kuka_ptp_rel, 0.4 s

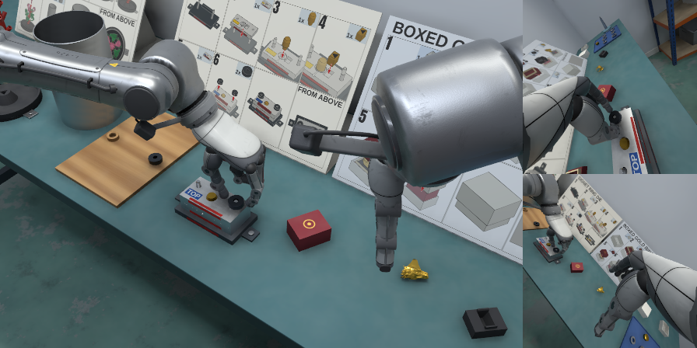R joints 7 100 44 111 -78 100 -151, 384 -411 282, 0 0 -100, 100 0 0, 104, tips 9 -10 133, 25 112 135, 7 113 135, -11 113 131. L joints 103 28 -82 94 113 -46 -14, 563 -182 63, 0 -1 -100, 9 100 -1, 17, tips 15 -27 134, 17 -74 135, 7 -47 77, -11 -44 69. Torso joints 549. Base. Camera -11 -396 688, 70 21 -69, 28 -96 -1

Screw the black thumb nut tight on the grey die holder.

L: PTP_REL {A1 -2.59, A2 -1.60, A3 4.53, A4 -3.32, A5 4.00, A6 -6.66, A7 -10.82}
L: SET_middle({middle_x -0.4, middle_y -0.5, middle_z 3.5})
